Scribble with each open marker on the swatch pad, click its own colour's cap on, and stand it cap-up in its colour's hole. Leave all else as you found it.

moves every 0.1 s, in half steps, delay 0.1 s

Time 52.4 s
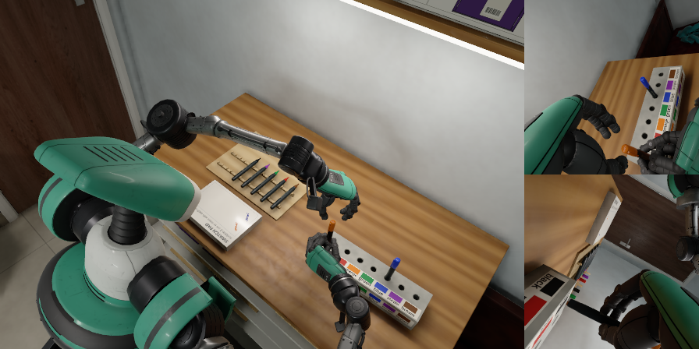C549 R545711380535520591407500536008t515534624i524556626m506557625r489543556l478542550e509699257 L545681381501600500401501488033t516477625i524429626m506429625r490459560l478460553e449651423

Lr500502503
Lr500502503l500499503
L498498501r500500502l500500501
Lt515494500i501490500m501495502r500499501
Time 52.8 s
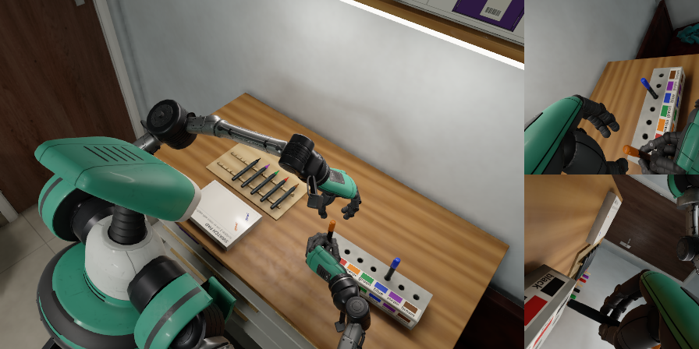C549 R545711380535520591407500536008t515534624i524556626m506557625r489543556l478542550e509699257 L545681381501600500401501488036t515479625i524428626m506428625r490461563l478460558e449651422

Lt540475493i502467496m501477503r500500515l501502506
Lt551455478i502447486m500444495r497477548l497493531
Lt536440461i502444474m498431479r492427551l487459545
Lt502439455i501463476m498447475r493398516l477425524
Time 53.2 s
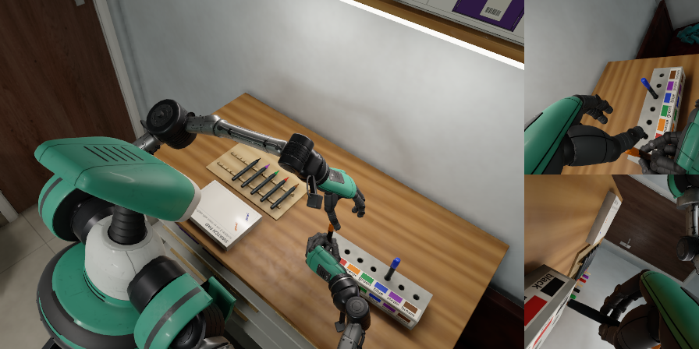C549 R545711380535520591407500536008t515534624i524556626m506557625r489543556l478542550e509699257 L545681381501600500401501488047t563447613i526384618m507387627r489453599l480459580e449651423

Lr496419486l484429498
Lt487482486i500494493m499491491l494458484
Lt493494496r500490491l500484487
L500502500499500498500t497498499r500497496l501493493
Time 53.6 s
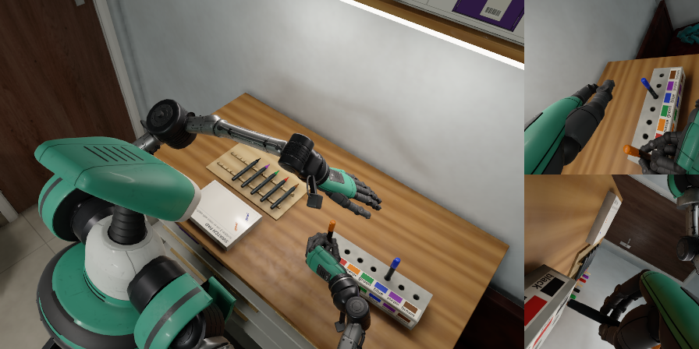C549 R545711380535520591407500536008t515534624i524556626m506557625r489543556l478542550e509699257 L545681381501600500401501488030t558398574i527357598m504348603r483357600l459382590e449651423

L507518501500502491500
L516540501501504479500t499500501
L529566502503508463500
L539584499504510452500
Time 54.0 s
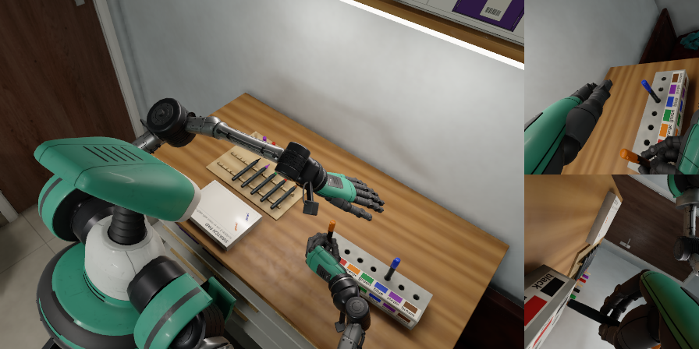C549 R545711380535520591407500536008t515534624i524556626m506557625r489543556l478542550e509699257 L548686381511599500401511490030t556396574i527357597m504347602r483355597l460377585e448652426

L541588489506504451500e511556532
R500500500498500501500 L539576480504496456500e526578514
R500506500 L527558478503494470500e527578505
R500510500497500504500 L516542488503496483500e517560503
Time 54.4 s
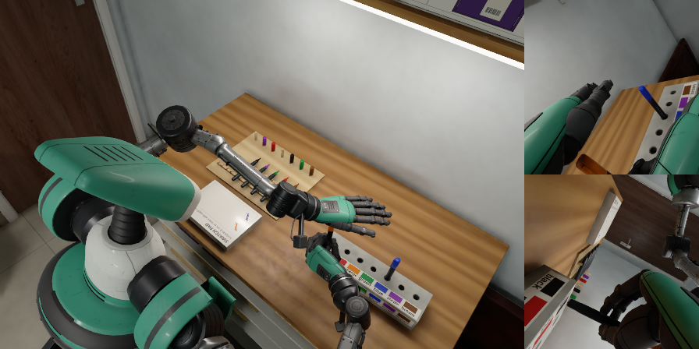C549 R545711380535521591407500536008t515534624i524556626m506557625r489543556l478542550e509699257 L558703379542591503410543492030t556396575i527357597m504347602r483355597l460377585e450663432

L505530496501498493500e509544505
R498502501 L500526500e506536504
L500526500e504536505
L500530500e504532503
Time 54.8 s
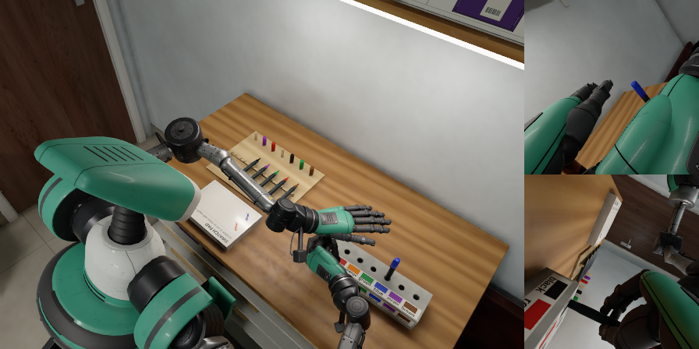C549 R545712380535522591407499536008t515534624i524556626m506557625r489543556l478542550e510698257 L559709378547588505412547491030t556396575i527357597m504347602r483355597l460377585e453673433

L500532500e504532503
L500540500e504534503
L503540501
hold
